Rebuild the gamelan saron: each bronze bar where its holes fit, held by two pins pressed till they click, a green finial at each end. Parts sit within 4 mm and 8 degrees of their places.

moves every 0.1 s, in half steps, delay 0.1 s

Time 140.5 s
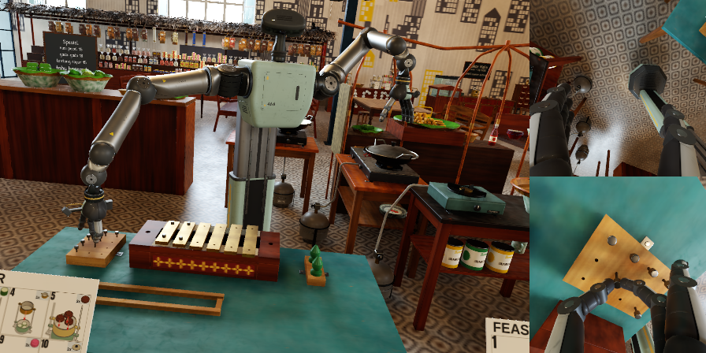C518 R367662540493599508435490575006t500487643i523584643m500510645r477588641e393539587 L645555657500600500410500457126t500576645i523426647m500426647r477426647e621471728

R563446495500498498500
R583452493r500500499
R595458492500498500500
R595462494500498500500r500500499
R597464492r500496502
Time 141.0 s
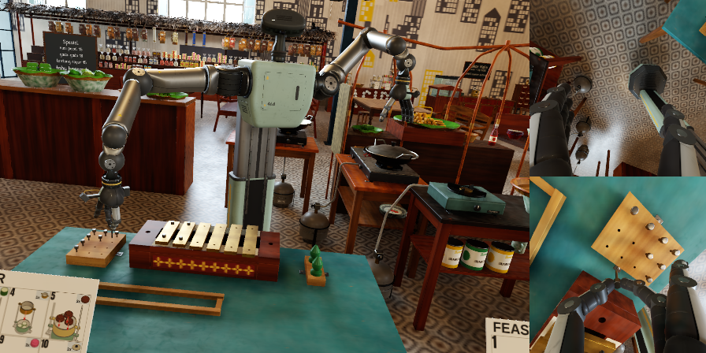C518 R385648538493600507434491575006t500487643i523584643m500510645r477585642e388534593 L645555657500600500410500457126t500576645i523426647m500426647r477426647e621471728

R597468492500498498500r500494503
R597470492500496498500
R601472492
R599474492502498500500r500497501
R599476492502496500500
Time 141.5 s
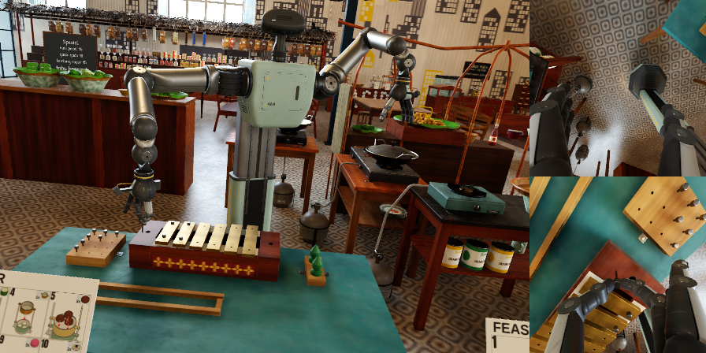C518 R412640536494600506432491573006t500487643i523584643m500510645r477579644e391533590 L645555657500600500410500457126t500576645i523426647m500426647r477426647e621471728

R601480492500496498500e532494456
R601484492
R601486490500498500500
R597494494500496500500
R591508493
